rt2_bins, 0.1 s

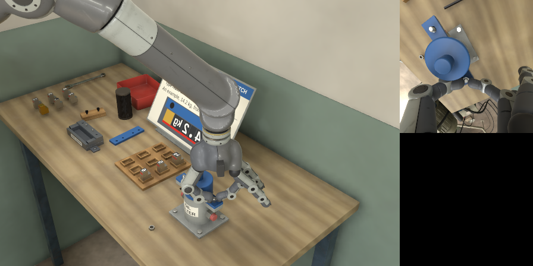R 550 -443 100, 0 0 -100, 82 -57 0, 6, tips 0 -16 158, 30 115 165, 0 13 160, -30 115 165. Base. Camera -11 -1001 818, 56 61 -56, 74 -68 0

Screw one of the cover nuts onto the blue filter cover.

0 128 128 128 128 128 147 241 128 126 128 128 128 128 128 130 128 128 129 127 128 128 128
